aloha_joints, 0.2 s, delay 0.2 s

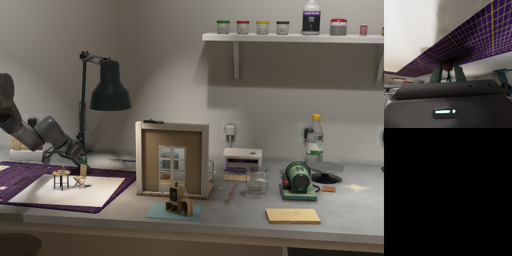R joints -7 51 69 -44 34 68, 801 -44 20, 56 -32 -77, 50 87 0, 28. Torso joints 237. Base. Camera -1122 -943 624, 95 23 -21, 24 -97 1
[-0.122, 0.894, 1.197, -0.760, 0.599, 1.188, 0.26, 0.237, 0.000, 0.000, 0.000]

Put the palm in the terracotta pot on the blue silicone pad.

[-0.123, 0.894, 1.195, -0.756, 0.600, 1.182, 0.22, 0.237, 0.000, 0.000, 0.000]
